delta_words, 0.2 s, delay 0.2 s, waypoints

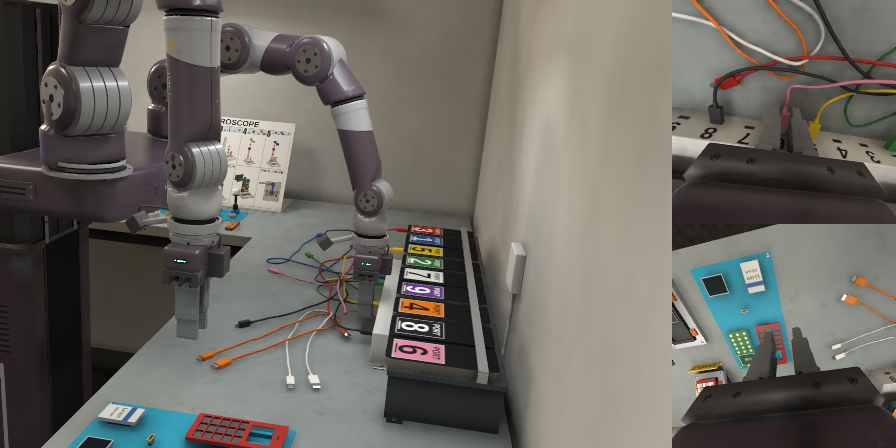R -168 384 832, 0 100 0, 15 0 99, 25. L 95 494 1198, 2 100 -1, 15 1 99, 15. Base. Camera 523, 2 26 96, 100 -8 0

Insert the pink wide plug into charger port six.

R right 0 tipright 1 L right 10 up 1 near 2 tipaway 0 close 15 B500500500
